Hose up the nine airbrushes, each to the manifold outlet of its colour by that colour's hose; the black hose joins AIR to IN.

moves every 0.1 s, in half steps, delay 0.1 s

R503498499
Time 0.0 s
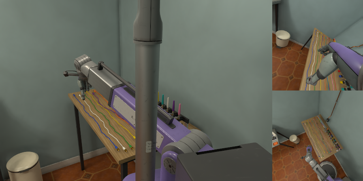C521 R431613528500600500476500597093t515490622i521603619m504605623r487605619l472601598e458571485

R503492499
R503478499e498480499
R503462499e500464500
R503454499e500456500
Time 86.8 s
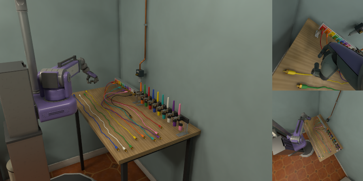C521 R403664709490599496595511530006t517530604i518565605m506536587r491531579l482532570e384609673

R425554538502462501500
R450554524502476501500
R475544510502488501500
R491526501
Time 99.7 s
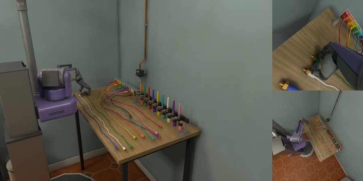C521 R389686695485598484586520547005t518530604i518564604m506536587r491532578l482532570e375625661

hold
R498504499499500502500t500503500i500498501
R498506499t500505500i500497501
R498506499i500497501
R498506499t500503500i500497501
R497506501t500502500i500497501
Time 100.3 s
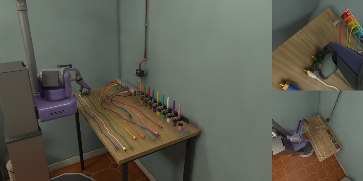C521 R389686695485598484586521547000t518534604i519560603m506536587r491532578l482532570e376626662

Rt500502498i500498500
Rt502512492i502490494m501499497r500499496l501500498
R500506500t503521485i504483487m501498496l502499496
R500504500t504523484i505480485m500498496r500499496
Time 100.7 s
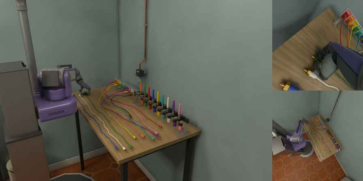C521 R389687695485598484586521547000t517536603i519557602m506536586r491532578l482532570e375626662

Rt504524484i505479485m500498496r500499496l502499496
Rm500498496r500499496l502499496
Rt504524483m500499496r500499496l501499496
Ri505479483m500499496r500499496l501499496
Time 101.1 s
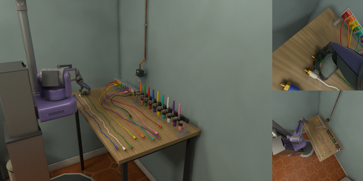C521 R389687695485598484586521547000t517537603i519556602m507533581r492530573l483530564e375626662

Rm500499496r500499496
Rm500499496r500499496l500500498
R503492499m500499496r500499496
R506468500m500499496r500499496l500501499
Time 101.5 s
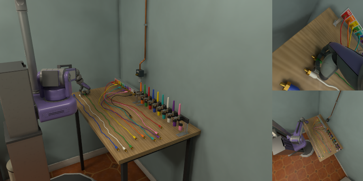C521 R389687695485598484586521547000t517538603i519557602m507532576r492529569l484529560e375626662

R516434504500506500500
R526404504500518500500t504524480i505479481m500500497r500500497l501501499
R542392503500534500500
R558392501500548500500
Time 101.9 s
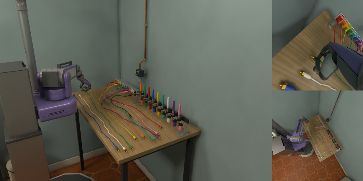C521 R390678696484598485587521544000t517538604i519557603m507531572r492528566l483530558e377616663

R571402499502560501500m500501499r500500497l500500499
R576416497500564500500
R581432495500566500500
R584448494501566498500
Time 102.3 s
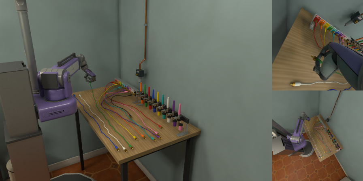C521 R404655697479597493597522507000t517538604i519557603m507532570r492528564l483530556e386601669

R588466493501568498500
R592484495501568498500
R594506495501566498500
R594524495501566498500
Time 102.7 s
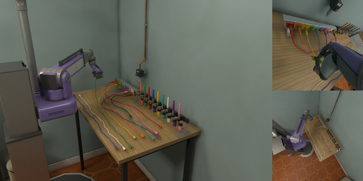C521 R421648697478597504590522462000t517538604i519557603m507533570r492528564l483530556e401595677

R593540497501566498500
R593554497499566497500
R592562501498560499500t505523481r499501499
R588564506501552498500
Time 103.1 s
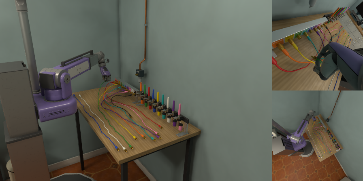C521 R440656697483598514564522426000t517538604i519557603m507533570r492528564l483530556e420601684

R575558512501538498500
R555542513501522498500
R532524510
R514508503
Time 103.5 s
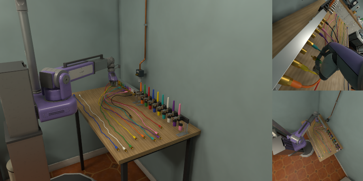C521 R456668700488598518540521411000t518538604i519557603m507533570r492529564l483530556e437611691

R503500497500500500500
hold
R499496497
hold
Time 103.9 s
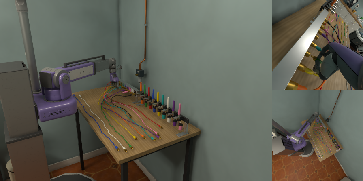C521 R458669701488598518539521411000t518538604i519557603m507533570r492529564l483530556e439612692

hold
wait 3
R502496501
R503494503
R505496504
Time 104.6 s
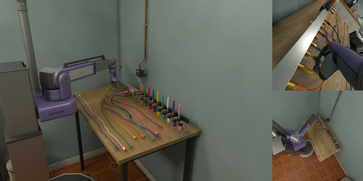C521 R458669701488598518540521411000t518538604i519557603m507533570r492529564l483530556e439612692

R506498502501500498500
R508498501
R508498501
R507498503
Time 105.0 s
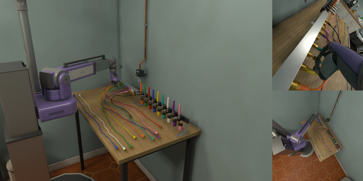C521 R459668702489598518540521411000t518538604i519557603m507533570r492529564l483530556e439612693

R507498503
hold
hold
hold
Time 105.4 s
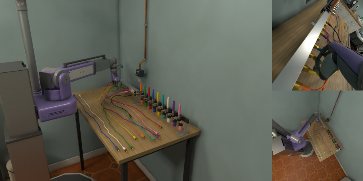C521 R460668702489598518540521411000t518538604i519557603m507533570r492529564l483530556e440612694

R509498504
R516498508
R519500512
R520500514
R524500516
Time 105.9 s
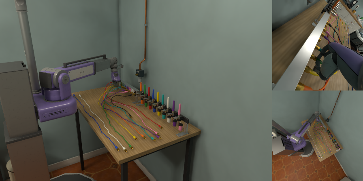C521 R461668703489598518539521410000t516538604i519557603m507533570r492529564l483530556e442612695

R524502516
R522502515
hold
hold
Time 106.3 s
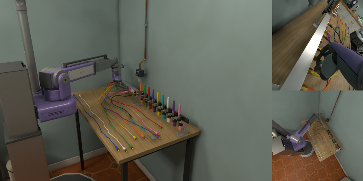C521 R463668704489598518539521410000t515539604i519558603m507533570r492529564l483530556e444612696

R508500507
R503500503
R496500499
R493498495
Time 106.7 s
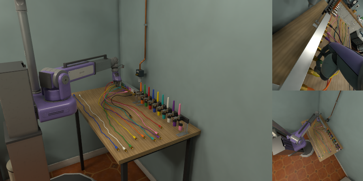C521 R463668704490598518539521410000t515539604i519557603m507533570r492529564l483530556e443612696

R493498495
hold
hold
R499500497t503519486i504483487r500500499
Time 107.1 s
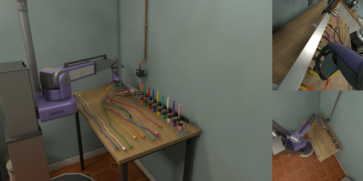C521 R462668704489598518540521411000t517538604i520557603m507533570r492529564l483530556e442611695

Rt501507496i501494496
R499500497t500499500i500501500r499500500
Rr499500500
Rt501499500r500501500
R497500497t501499499i500501500r500500499
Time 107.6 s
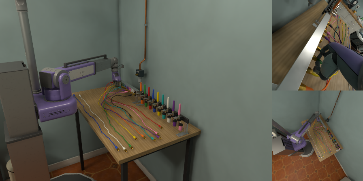C521 R462668704489598518540521411000t517537604i519559603m507533570r492529564l483530556e442612695

R495498496t501497500i500503501r500500499
R492494493t500492500i499507502m500500505r500500503l500500503
R490480487t500493500i498508502m500502509r500499506l500500508
R485462483502496501500t500496500i498507502m500502509r500501509l500500506
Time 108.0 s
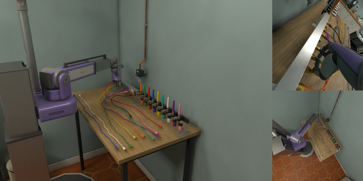C521 R461667703489598518540521411001t517531604i519563604m507533573r492529566l482530558e442611695

R464446482501484503500i499502501m500503509l500501509
R441444481499472502500t500501500i500499500m499502507r499502505
R416460485499456502500m499501506r499502505l500502507
R398478491501446503500m500501504r500501503l500502504
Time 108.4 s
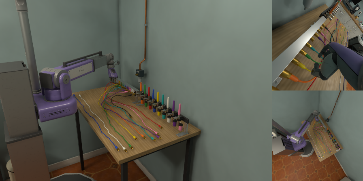C521 R453658700486598516552521417006t517530604i518567605m506535583r492530575l482531567e435604690

R392494497500440504500r500501502l500501502
R397502499498438506500i500499500l500501501
R403508501498436506500l500500501
R405510502500436506500
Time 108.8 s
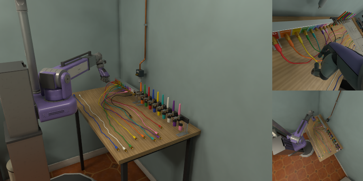C521 R431657699478597507581523446006t517530604i518566605m507536586r491532578l482532570e414602683

R409514502498438506500
R410516500499438504500
R407518496499436504500
R404520493500436504500
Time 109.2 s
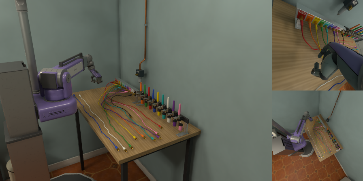C521 R412660698475597495596524486006t517530604i518566605m507536586r491532578l482532570e396604677

R401526490501436503500
R399534485501438503500
R403546480504446501500
R414554478504456501500
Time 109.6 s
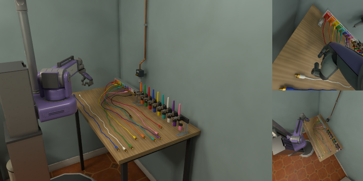C521 R392666695478596484593525528006t517530604i518566605m507536586r491532578l482532570e380608668

R441552481504472501500
R468544488501486503500
R490526494
hold
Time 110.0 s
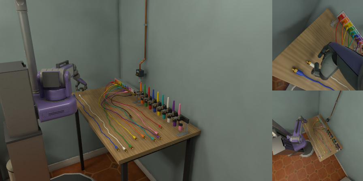C521 R381677692481597482586525545006t517530604i518566605m507536586r491532578l482532570e371617661

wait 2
R501498498
R501500496
R499504491500510500500
R497510486500518500500
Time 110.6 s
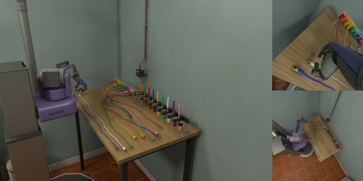C521 R381677692481596482586526544006t517530604i518566605m507536586r491532578l482532570e371618660

R496516483500516500500
R499518487
R497522492
R495526496
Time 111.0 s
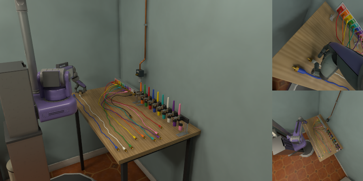C521 R380681689479596484590525537006t517530604i518566605m507536586r491532578l482532570e370620659

R495526496
R497518497
R499510497
R499506497
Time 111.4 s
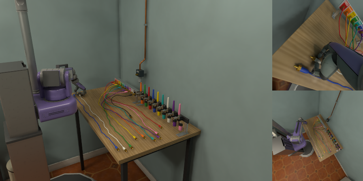C521 R379685689479596484590525537005t517530604i518565605m507536586r491532578l482532570e369624659

hold
hold
Ri499502502
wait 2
R498504499t500503500i500498501
R498506499t500505500i500497501
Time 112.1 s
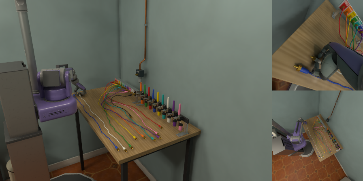C521 R379686689480597484590525537005t517530604i518564604m507536586r491532578l482532570e369624659

R497508501i500497501
Rt500503500i500497501
R497506501t500502500i500497501
R497506501t501502498i501497500r500499499
